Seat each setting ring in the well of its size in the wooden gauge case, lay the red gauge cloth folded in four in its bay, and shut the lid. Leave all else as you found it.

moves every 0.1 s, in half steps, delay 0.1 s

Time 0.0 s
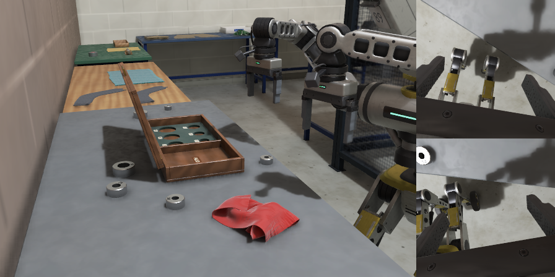C520 R541581561500600500444500583110e585538617 L566580469500600500444500583110e626538431

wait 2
R500502502498502500500
R501502506498504498500
R502504508495504497500
R502508510493506497500
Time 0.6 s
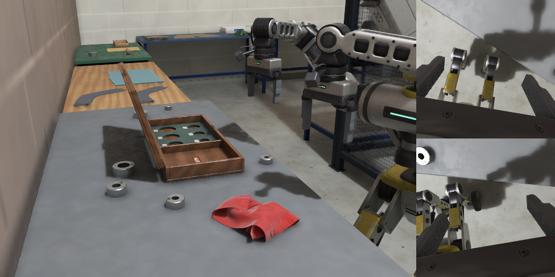C520 R541581562500600498446501584110e585539618 L566580470500600500444500583110e626538431

R503510512491510498500e502528520
R503512512489510496500e499536523
R504516509489510494500e497540523
R504520507488510492500e497544523
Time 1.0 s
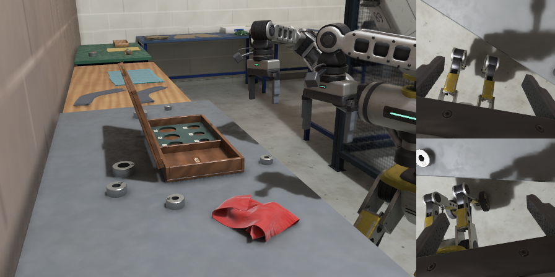C520 R542584564502600490452509587110e586545622 L566580470500600500444500583110e626538431

R505522503486510491500e492548520
R506522499486508491500e490552519
R507524494488506490500e485556516
R507526486488506490500e480558511
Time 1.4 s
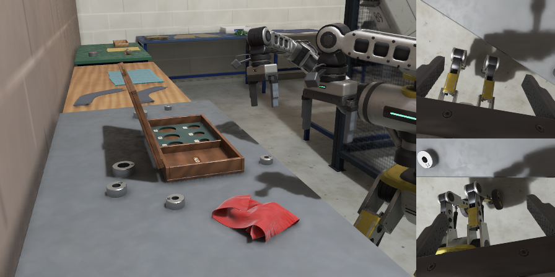C520 R543589564508598480459522588110e584555627 L566580470500600500444500583110e626538431

R507524478488504490500e475558506
R510522473490500490500e467558499
R511520467490496490500e461552490
R510516461492494492500e458546485
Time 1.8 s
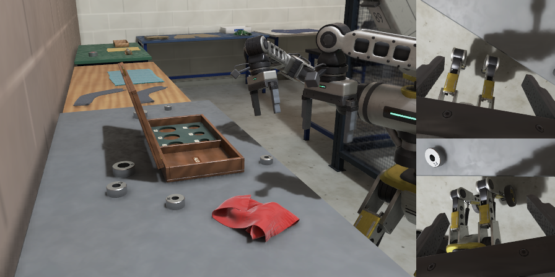C520 R545594559515594471462533587110e579568628 L566580470500600500444500583110e626538431

R511514459496494493500e455540481
R513510456499492494500e451530474
R514504454502490498500
R515502456504488499500
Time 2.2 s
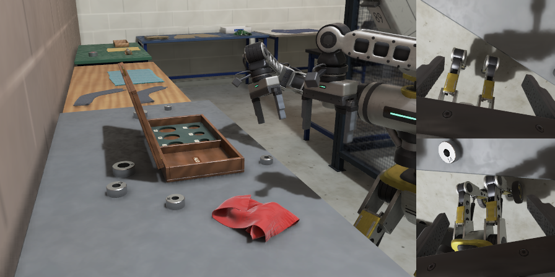C520 R548596550521593469459537583110e569577624 L566580470500600500444500583110e626538431

R513498458507488503500e455504463 Le498500500
R514496460507490505500e461492462
R516492462510490508500e460484458
R513492468512492510500e467476460
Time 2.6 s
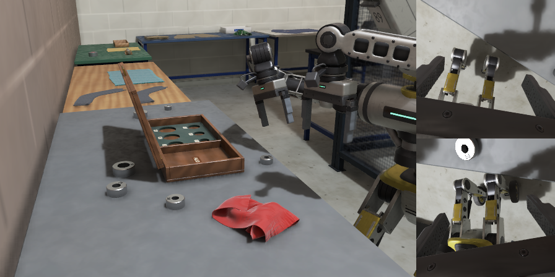C520 R551596540521595476451532581110e558578616 L566580470500600500444500583110e626538431

R511492475513494512500e471472461
R509490477513494512500e476468466
R508490482513496512500e481468469
R507490486513498513500e486466472
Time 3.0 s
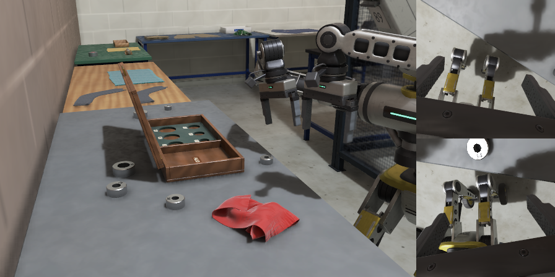C520 R553594535514598487445519582110e551572608 L566580470500600500444500583110e626538431

R506492490511498514500e490468475
R503492493511498512500e494470481
R501492496508500510500e497474484
R501494496506502509500e499478488
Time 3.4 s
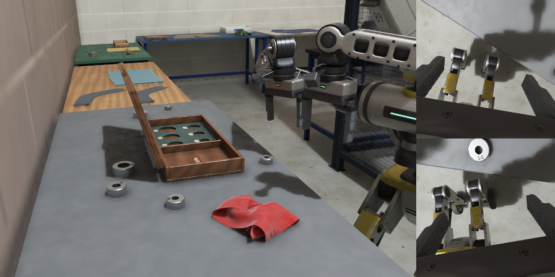C520 R554592533505600496443506582110e549565602 L566580470500600500444500583110e626538431

R502496498506500507500
R500496498505500503500
R500498498502500502500
hold
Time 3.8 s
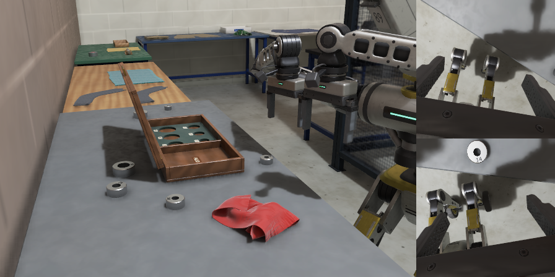C520 R554591532500600500443500583110e548562600 L566580469500600500444500583110e626538431

hold
hold
R500494500e503492503 L500494500e500494500
R500482502e503480503 L500482500e500482500
R500468500e500468502 L500468500e500466500
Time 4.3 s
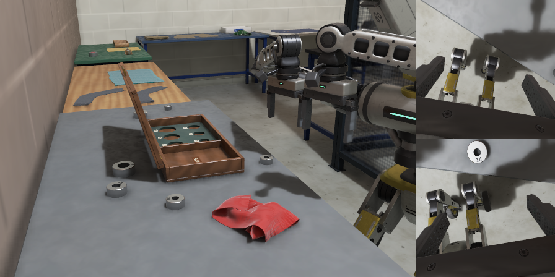C520 R554591532500600500443500582110e549561599 L566580469500600500444500583110e626538431

R500456500e500458500 L500456500e500458502
R500450500e500456498 L500450500e500456502
R500452500e500456498 L500452500e500458502
R500458500e500458500 L500458500e500460500
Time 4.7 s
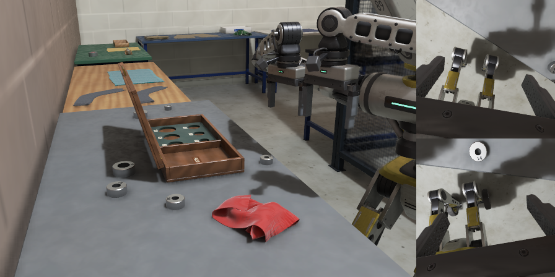C520 R554581532500600500443500582110e549552599 L566570470500600500444500583110e626529432

R500460500e500460500 L500462500e500460500
R500460500e500460500 L500462500e500460500
R500462500e500462500 L500462500e500460500
R500462500e500462500 L500462500e500460500
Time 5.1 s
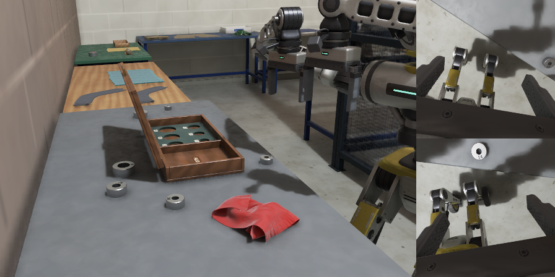C520 R554572532500600500443500582110e549543599 L566561470500600500444500583110e626520432

R500466500e500462502 L500464500e500462498
R500476500e501466504 L500474500e499466496
R500490500
R500498500
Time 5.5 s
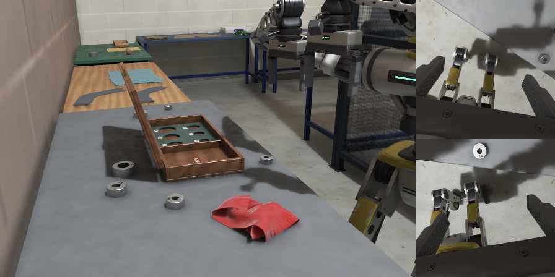C520 R554564532500600500443500582110e549535600 L566553470500600500444500583110e626512431

hold
hold
hold
B499500499
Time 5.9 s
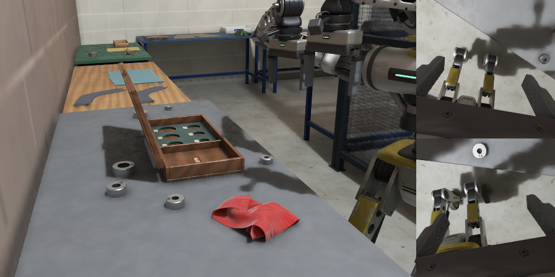C520 R554564532500600500443500582110e549534600 L566554470500600500444500583110e626511431

B493500492
B481500479
B466501465
R503498505 L503496505 B454502452
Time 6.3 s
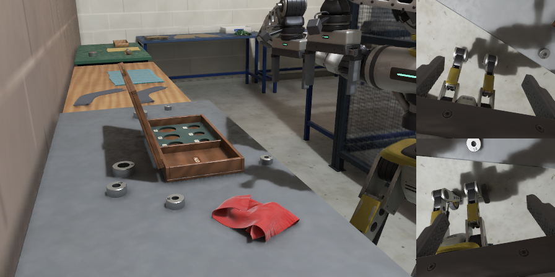C520 R559564539500600500447500585110e554534605 L568554476500600500447500585110e626511434

B446503443
B442503438
R502500502 B441503437
B444503440
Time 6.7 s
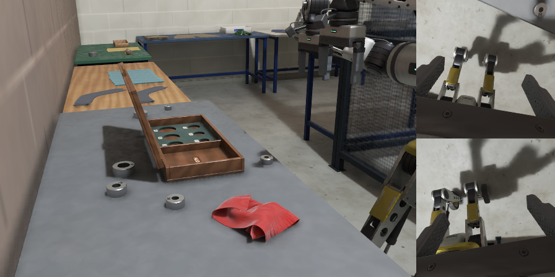C520 R585564568500600500463500593110e589534631 L582553504500600500463500593110e631511451

L500500500 B450503446
B458502455
R497500497 B470501468
B484501482
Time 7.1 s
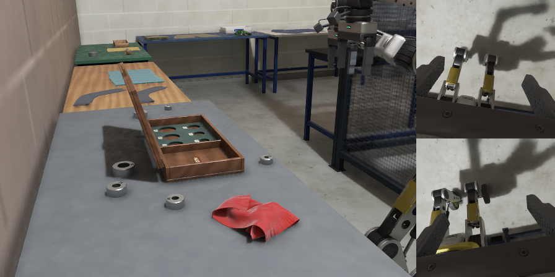C520 R611564588500600500478500598110e628535652 L599553526500600500478500598110e639511467

L497502497 B498501494
L497502495 B509500498
B518499496
R498500500 B527499493
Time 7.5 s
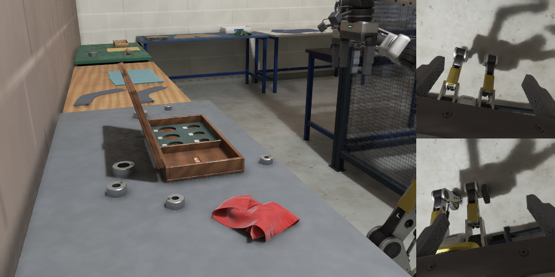C520 R612564590500600500480500598110e634534654 L598553527500600500480500598110e639511469

B536500490
B544500487
B551499485
B556499484
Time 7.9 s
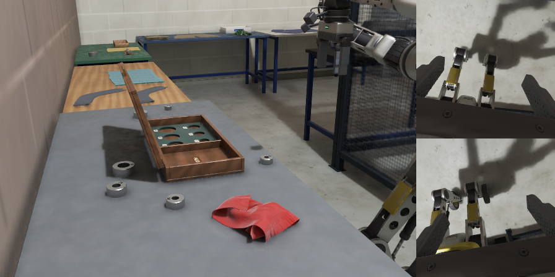C520 R597564589500600500483500599110e622534653 L581553528500600500484500599110e622511468

B561499482
B564499481
B566499481
B567499481
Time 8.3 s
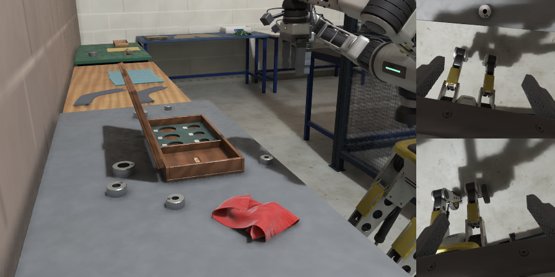C520 R572564590500600500489500599110e602534652 L553553529500600500489500599110e592511467

B567499481
B564499482
B560499483
B555499484
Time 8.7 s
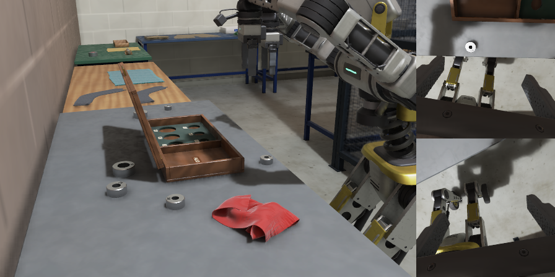C520 R546564592500600500495500600110e579534653 L523553533500600500495500600110e559511469

B549499485
R500500500 B542499488
B534500490
B525500493
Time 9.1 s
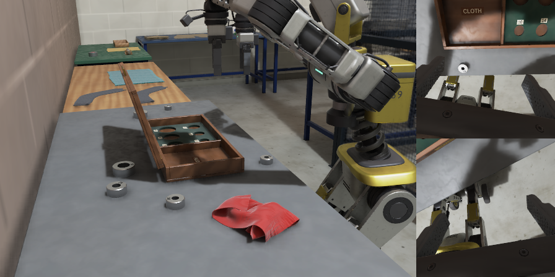C520 R528564595500600500499500600110e563534654 L503553537500600500499500600110e533511471

B516500495
B507500498
hold
hold
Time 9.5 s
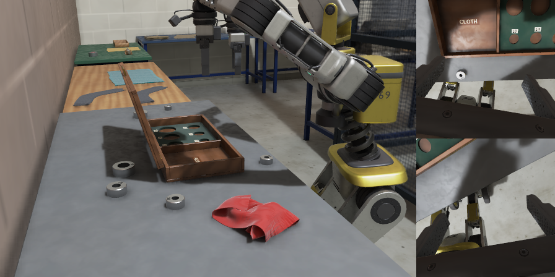C520 R523564596500600500500500600110e556534655 L497553538500600500500500600110e524511472

R477500515500502500460 L507510478
R450500532500502500460 L512522454
R428500543500502500465 L516532433
R415500552500504500500 L521538420
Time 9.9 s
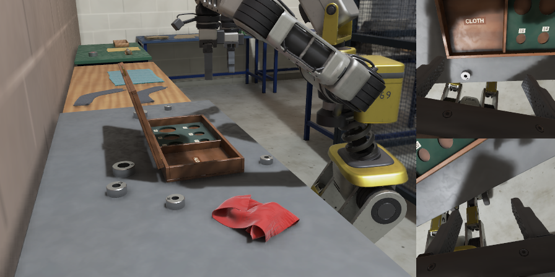C520 R516564601500600500501500600061e556535655 L499557531500600500500500600110e525512466

R410500557500504500500 L524540415e521518411
R408500557502504502500 L524540413e526520414
R408500555502504502500 L524540415e529526418
R411502552500504502500 L524540415e534530421
